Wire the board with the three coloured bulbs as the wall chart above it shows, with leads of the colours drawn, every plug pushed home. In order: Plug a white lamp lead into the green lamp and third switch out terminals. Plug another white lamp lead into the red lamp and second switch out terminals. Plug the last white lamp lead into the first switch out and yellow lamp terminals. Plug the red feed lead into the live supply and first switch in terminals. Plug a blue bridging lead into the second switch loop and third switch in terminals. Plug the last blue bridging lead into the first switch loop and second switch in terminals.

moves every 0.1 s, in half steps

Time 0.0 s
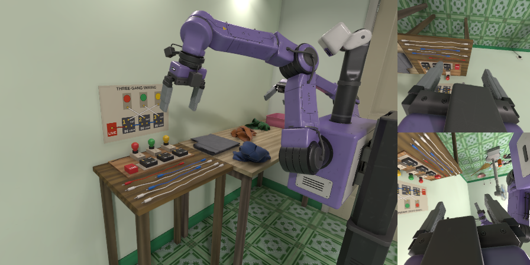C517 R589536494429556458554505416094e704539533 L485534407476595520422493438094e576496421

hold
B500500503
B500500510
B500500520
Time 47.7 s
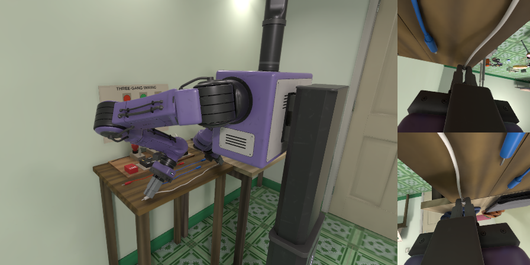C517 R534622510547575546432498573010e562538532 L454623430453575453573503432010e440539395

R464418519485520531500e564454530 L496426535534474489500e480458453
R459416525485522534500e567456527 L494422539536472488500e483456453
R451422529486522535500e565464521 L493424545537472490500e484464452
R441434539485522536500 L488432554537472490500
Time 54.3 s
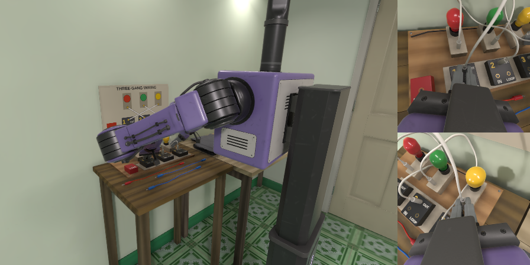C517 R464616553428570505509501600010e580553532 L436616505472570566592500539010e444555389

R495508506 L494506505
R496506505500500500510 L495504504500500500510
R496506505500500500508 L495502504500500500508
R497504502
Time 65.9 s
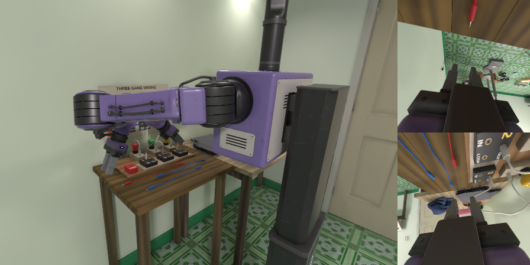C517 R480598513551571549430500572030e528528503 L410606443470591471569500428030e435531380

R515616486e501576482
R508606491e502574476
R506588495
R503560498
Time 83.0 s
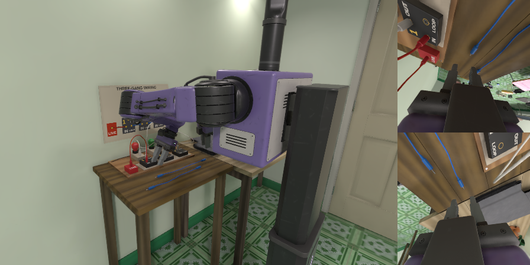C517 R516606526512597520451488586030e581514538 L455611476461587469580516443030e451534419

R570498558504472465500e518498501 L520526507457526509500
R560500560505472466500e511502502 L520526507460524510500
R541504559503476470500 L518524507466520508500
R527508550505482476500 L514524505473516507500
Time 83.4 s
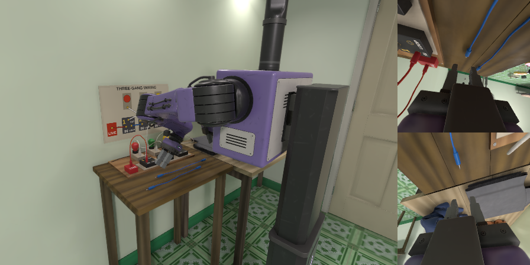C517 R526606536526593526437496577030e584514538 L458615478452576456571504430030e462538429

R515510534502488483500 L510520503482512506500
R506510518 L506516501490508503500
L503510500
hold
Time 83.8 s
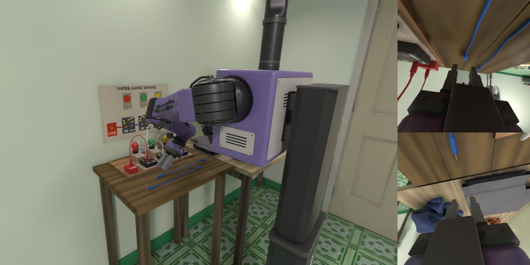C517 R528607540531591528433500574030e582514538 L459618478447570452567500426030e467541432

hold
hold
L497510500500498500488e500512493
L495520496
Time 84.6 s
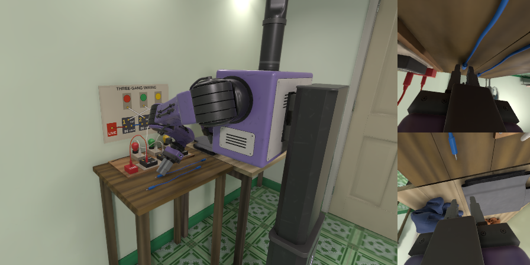C517 R528607540531591528433500574030e582515538 L458625477448571451568499427018e469546432

hold
hold
hold
L500502500502500499482
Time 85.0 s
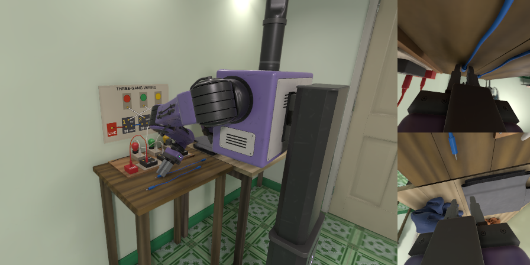C517 R528607540531591528433500574030e582515538 L458626477448570452568500427018e470547432

hold
hold
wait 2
L500498500
L500494500504500502500
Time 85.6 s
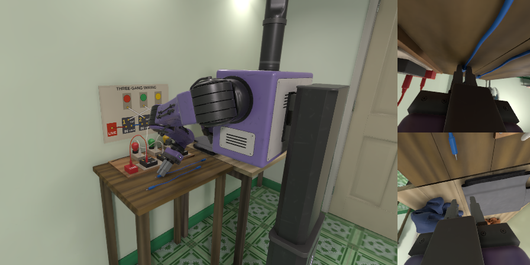C517 R528607540531591528433500574030e582515538 L458626477448571452568500427010e469547432

L500490500511500504500
L500488500517502510500
R496502495502500499500 L500488500525504514500e463482477
R491504492503500498500 L500492497533504518500
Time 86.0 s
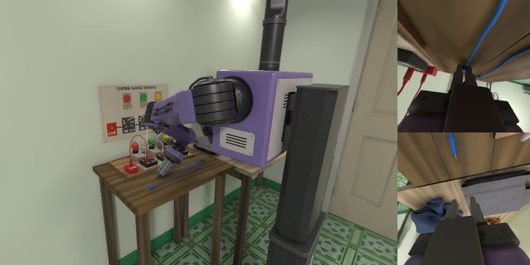C517 R528608540531591528433500574030e582515538 L458624477444572460567511426010e466544430

R484510485507500492500 L499494498539506519500
R476516478510500490500 L499498498542506519500
R469522468514500485500 L499498498544506519500
R463526463515500484500 L500498500544506519500e472486479
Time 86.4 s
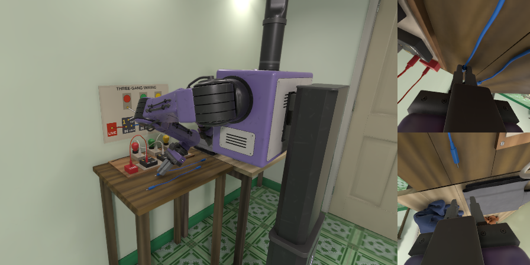C517 R524610536537587533433500574030e573515537 L458624477435573479562536430010e459541426

R460526460517500482500 L502496499543506521500
R459526461517500482500 L502496499543506521500
R460526460517500482500e402530456 L500496497544506522500
R459526461517500482500 L500494500544506522500
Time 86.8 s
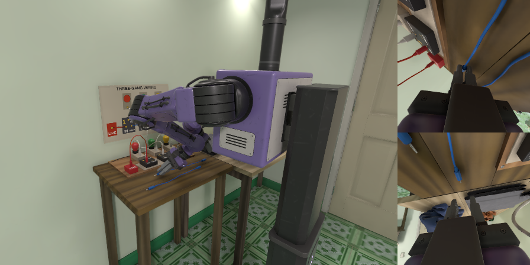C517 R518615530545579541433500574030e556518530 L458623477426567499554559440010e456539424

R461524461515500484500 L502494499540506520500e492498493
R465520466512500486500 L502494499535506517500
R475516473510500490500 L502496499527504513500
R484510482507500492500 L500496500519502508500
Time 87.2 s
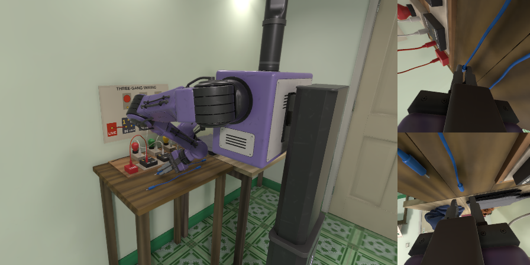C517 R512618525551572547433500574030e544523522 L458622477420558514546574451010e455538423

R491506492 L500498500510502507500
hold
R499502498 L502500499501500502500
hold
hold
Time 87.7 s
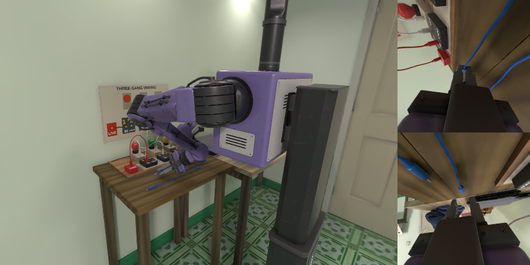C517 R512618524552571548433500574030e541524520 L458622477419556516544577453010e455539423

hold
R503510500500498500488
R504520502500496500500
R505534504500494500500
R504540502500494500500
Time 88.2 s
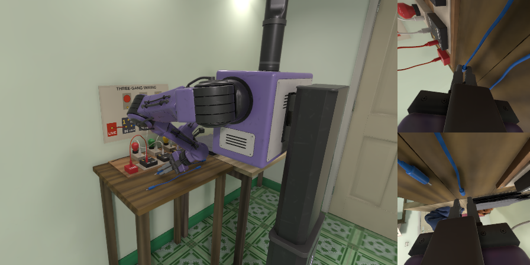C517 R512621524552571548432500573018e541525520 L458622477419556516544577453010e455539423

R504536502
R503528500
hold
hold
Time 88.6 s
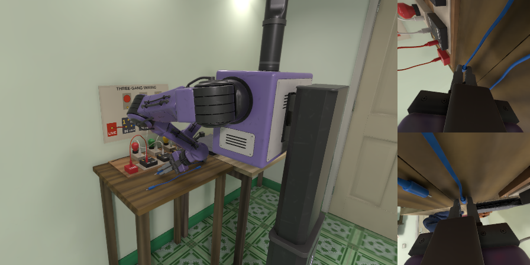C517 R513626524551571549431500572018e541529519 L458622477419556516544577453010e455539423

hold
R500502500498498501482
hold
hold
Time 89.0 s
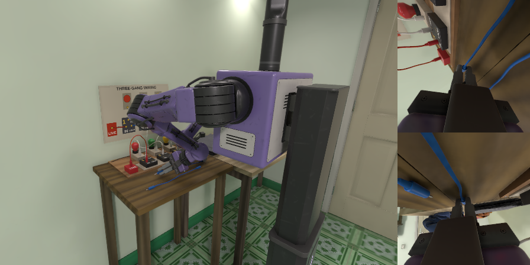C517 R513626524550571549430500571010e541529519 L458622477419556516544577453010e455539423

hold
hold
hold
R500498500500504503500 L500498503500500497500
R499496498502506506500e508500507 L500494503504500495500
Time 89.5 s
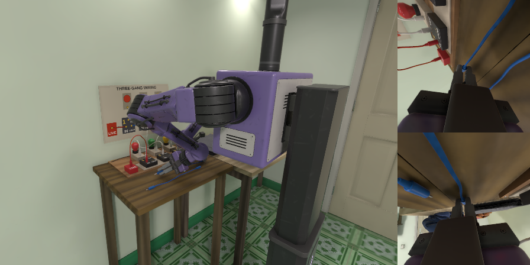C517 R513626524550571549430500572010e541529520 L458622477419556516544577453010e455539423

R498488497502512513500 L500488507507500490500
R496482495504518522500 L503482508509500486500
R494474492504524529500 L504476512512500479500e473478473
R493470490505528534500 L505472514514502475500e469474468
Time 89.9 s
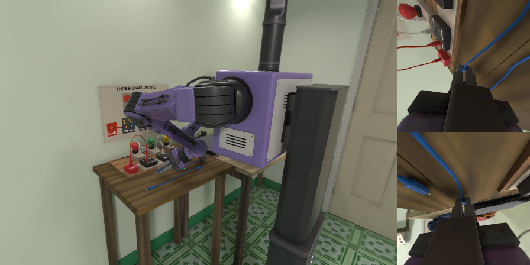C517 R512624524547575546437492577010e544526522 L459620478423561518550575457010e453536421

R493468490505530536500 L506470515515500474500e467478462
R493466490506530538500 L505468516515502474500
R493466490506530538500 L506470518515500474500
R493468490506532538500 L505472521517500472500
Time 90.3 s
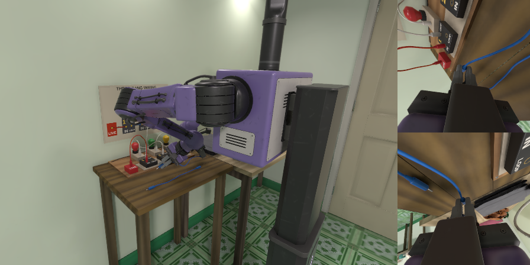C517 R511619522537583542454478586010e549519526 L459615481433570524561570463010e448532415

R490468493506532538500e533468518 L506474525517500472500
R484470495506532538500e536472518 L506476528517500472500
R478472497506530538500 L507478530515502474500
R473474497506530538500 L508478531517502472500
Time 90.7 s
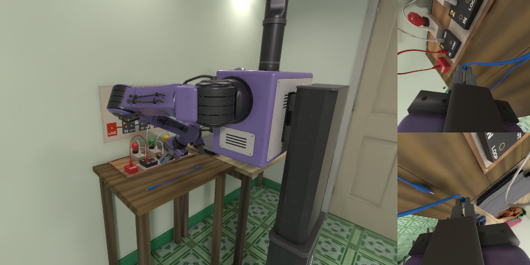C517 R508614521526589539476467591010e554514529 L460611485445577531571563469010e444529410

R470476497506530538500 L508478534517502472500
R469476498506530538500 L508480534516500471500
R467476499506530538500 L508480534514500472500
R466476501506530538500e518486507 L507480532515500474500e488504477
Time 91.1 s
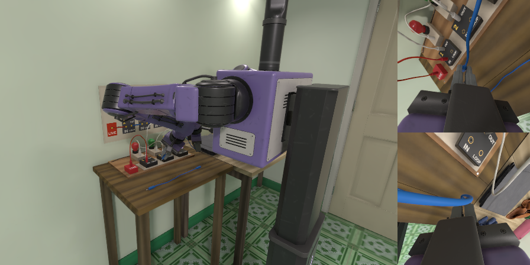C517 R504610521513591538500461592010e557510530 L462608490457582538580554474010e442528406

R466476501506532538500e516488505 L508478534517500472500e489506471
R467476499506530538500e512488503 L507478532517500472500
R467476499506530538500e512488503 L508476534517500472500
R467476499506530538500 L507478532517502472500
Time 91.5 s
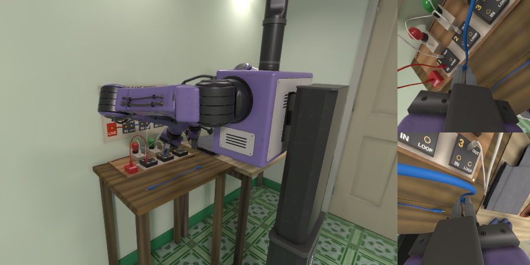C517 R498606521500592540524461589010e559508530 L463604496470584546588543479010e440529402

R466474501506530538500 L509478533517502472500
R467474502506530538500 L508478534517500472500
R468474501506530538500 L508478534515500474500
R468474504506530538500 L506480535515500474500
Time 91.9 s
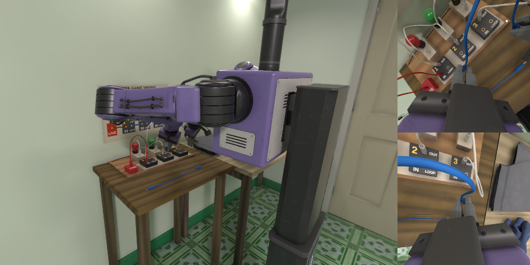C517 R493602521488589544547466582010e560506530 L464601501483583553593531482010e440530399

R466478505506530538500 L504486539517500472500
R464486512506530538500e494506499 L501496544517500472500
R463500520506532538500 L498508551517502472500
R460510530507532540500 L496520555517502472500e511538514
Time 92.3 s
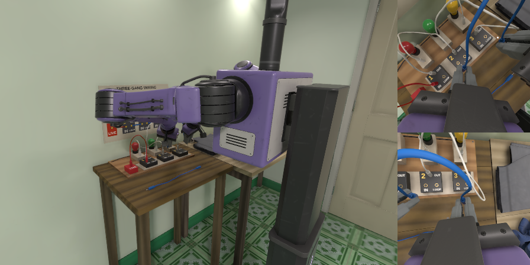C517 R487599522478584550566476571010e559506530 L465599508495579561597518484010e440532399

R459522538507530540500 L495528556515502474500e512542513
R459530543506530538500 L495534554515500474500
R463536540505528536500 L496536545513500478500
R469538535505526534500 L496538535511500482500
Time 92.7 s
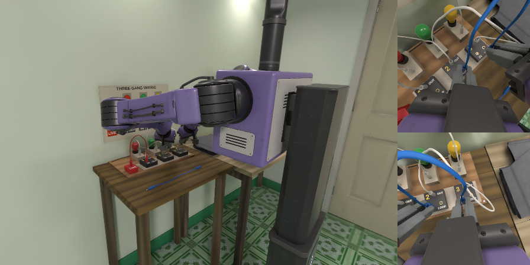C517 R480603529470576557581490557010e556511529 L464604517507574567599505484010e442538402

R478540524505520526500 L499532523508500487500
R486536515504514519500 L498528511
R493528508 L501518504
R497518502 L501512502502500499500
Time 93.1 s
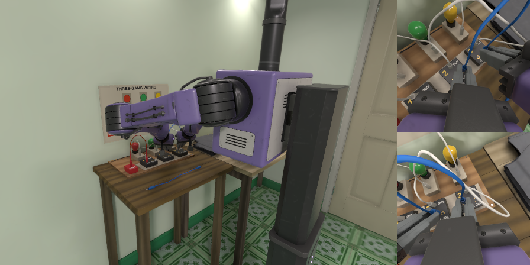C517 R477609532466571562587499549010e553517529 L463609520511571570599500484010e444542404

R498510501 L502506499
hold
hold
hold
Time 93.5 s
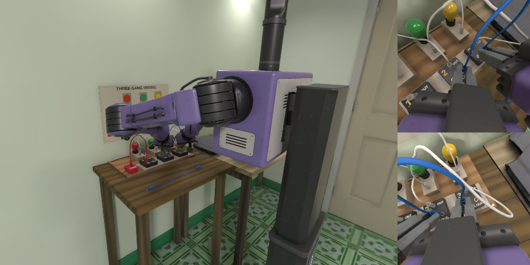C517 R477611532466571562587499549010e553518528 L463610520511571570599500484010e444542404

L500500500
R502502499498500501500 L500504500
R502506499 L498508501
R502510496 L500512500
R500512497 L500514500
R500514497 L500514500
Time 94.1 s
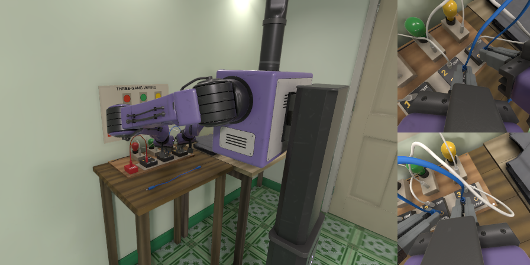C517 R477612532466571561587500548010e552519528 L463612520511571570599500484010e444543404

R500514500 L500516500
R500516500 L500516500
R500518500 L500520500
R500520500497500500500e501518502 L498520501
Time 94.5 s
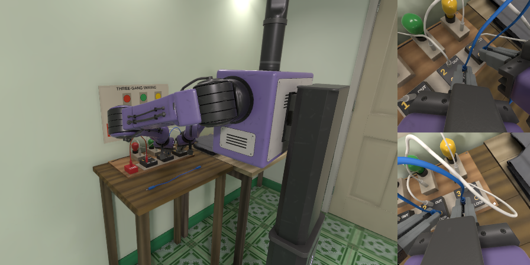C517 R477614532465571562587500549010e552520528 L463614520511570570599500484010e445544405

R500518500496500498500 L498516501498500501500
R500518500 L498518501
R500520500 L498520501496500501500
R500520500496500498500 L498520501
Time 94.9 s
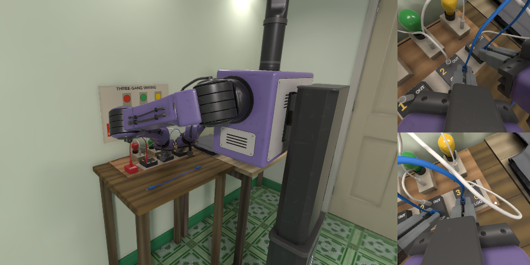C517 R477616532466571562587500548010e552522528 L464616520511570570599500484010e445545405

R500522500 L498524501496500501500
R498528501492500496500 L498528501e508514507
R498532501 L500534503493500500500e509516506
R498538501 L500538503
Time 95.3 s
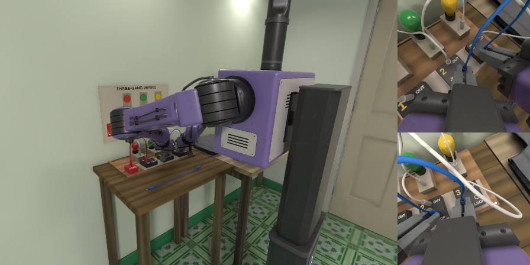C517 R477616532465570562588500548010e551523528 L464616520511570571599501484010e446546405

R498542501491500494500 L500544503490500500500
R493508508499500498500 L493508508499500498500
hold
hold
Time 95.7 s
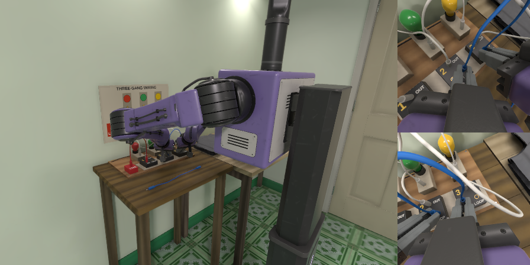C517 R477616532466570563588500548010e551523527 L464616520511569571599500484010e445546405

hold
hold
hold
hold
R495504506 L495506506
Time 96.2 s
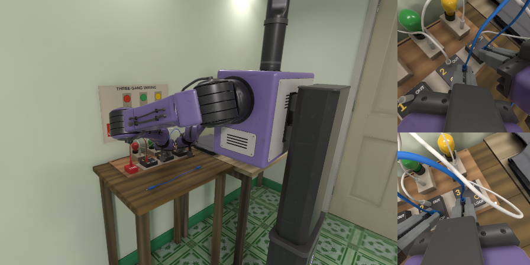C517 R477616532466571562588500548010e551522528 L464616520512570570599500484010e445545405

R496502505498500501510 L495504504498498501510
R496502505500500500508 L495504504498500501508
L498502504
L500498500501500502500
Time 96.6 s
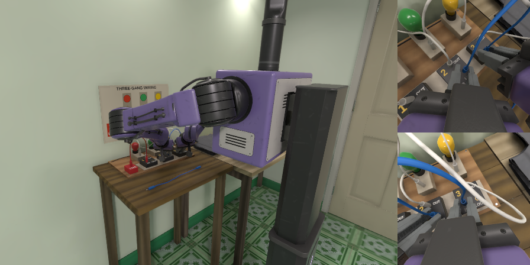C517 R476617533466571562588500548018e551522528 L463616521511571570599500484018e445545405

R502498499
hold
hold
hold
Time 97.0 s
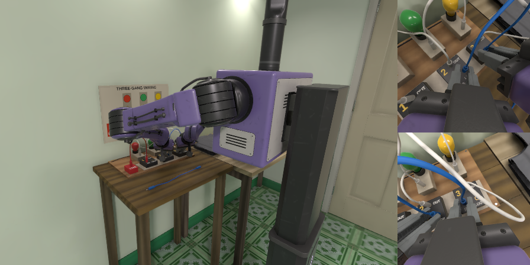C517 R477616533466571562588500548018e551522528 L463616520511570570599501485018e445545405

R502496496 L500498497
R506490491 L500492493
R511480482500498500500 L498484484
R514474475499496498512 L497476475497500500512
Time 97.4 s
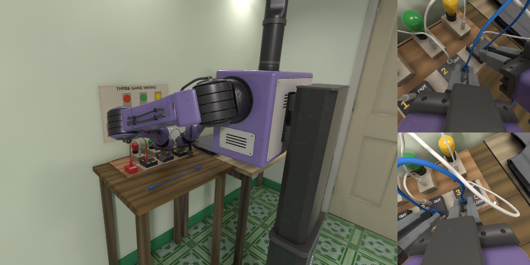C517 R478615531466571562587500548019e552521528 L463614519511570570599500485018e445545404

R520470470498490491500 L495472464494502502500
R523472471498484487500 L495472456489504506500
R526476471497476480500e523470511 L495478449482508509500e482468476
R527482475495470474500 L493480448475510513500
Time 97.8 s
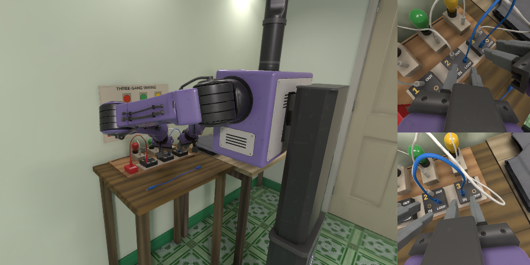C517 R481610526466574558582494557030e554516529 L462610512510575565598502482030e441540399

R528486477496466471500 L494486445469510515500
R527488480496464468500 L494488445468512517500
R529490479496462468500 L493488443465512516500
R529490479495462466500 L493488443465512516500
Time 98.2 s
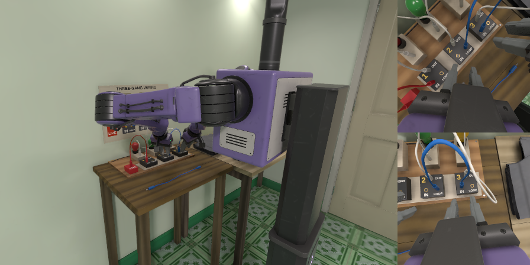C517 R486608523468581549567482572030e558511530 L461608503506586551597508475030e439533398

R530490480495464466500 L493490440465512516500e498462507
R530490483496464468500 L493494440466512518500e498468504
R532492489496464468500 L493498440466512518500e500472507
R534496492495462469500 L490500440464512519500e502474509
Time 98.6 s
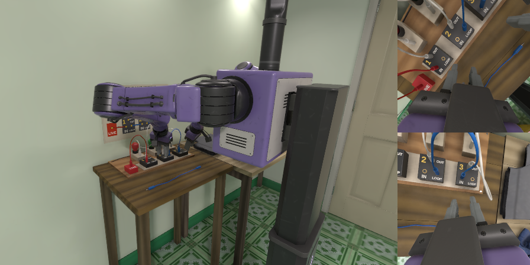C517 R491607520475587541546473585030e561506531 L459607493500594533594511467030e439528398

R536498495493462468500 L490502440463512517500e504470515
R539500499493462468500 L489504438463512517500e504472515
R540498500496464468500 L487504440465512516500
R538498501496464468500 L487502440466512518500
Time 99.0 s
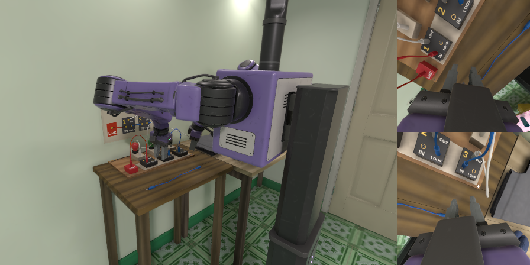C517 R497606520483592534522470593030e565504532 L458607483493599514590513459030e439523400

R537498500496464468500e516494505 L487504440466512518500
R537498500495462466500e516498505 L487502440464512519500
R540498500496462468500 L487502440463510517500
R541498502496462468500 L489502441463510517500
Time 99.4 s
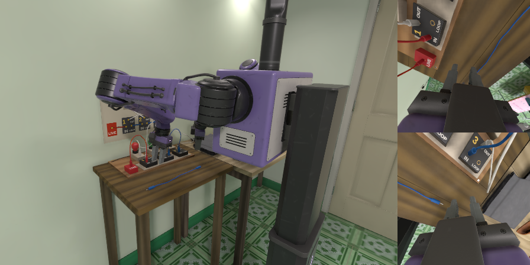C517 R503606520493595529497470595030e567503532 L456608474483598496586513450030e441519403

R541498502496464468500 L489500441466512518500
R540496503496464468500 L487500440466512518500e511488522
R540498503495464466500 L487500440466512518500
R540498503495462466500 L487500440466510518500
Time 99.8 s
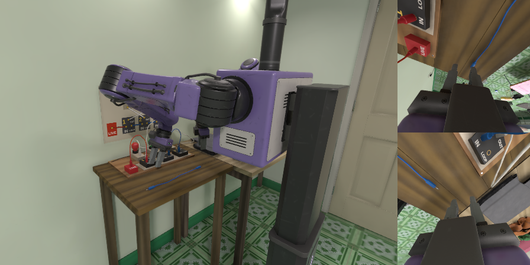C517 R510606521505596527472475593030e569502533 L454608464473594479581511443030e442516406

R540498503495462466500 L491502444466512518500
R540496503496462468500e500500500 L493508450466512518500
R537496500496464468500e498502501 L499516458465512516500
R534496495496464468500 L501526464465510516500
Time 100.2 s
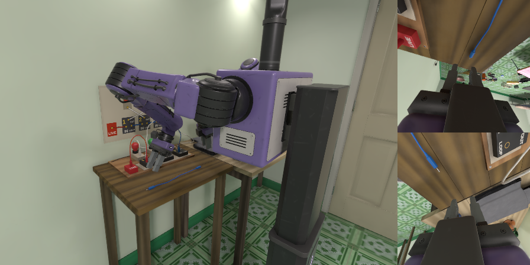C517 R516605521516595527449485585030e569502532 L453609456462585464576506436030e445515411

R527500490496464468500 L506534471466510518500
R521502485496466471500 L508538477468510517500e539538559
R514506482495470474500 L510538483474510515500
R508508481497476480500 L508534487480508510500
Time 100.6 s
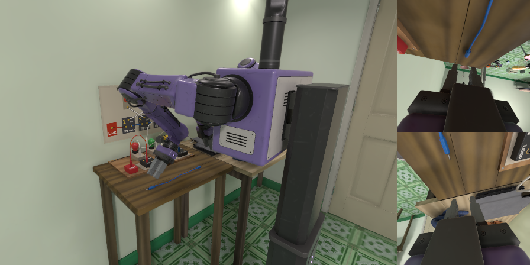C517 R520605519526592529432496574030e565502531 L454615452453574452572501431030e451519420

R505510486499484486500 L504526492488506507500
R503510490 L502518496
R502508496499496496500
hold
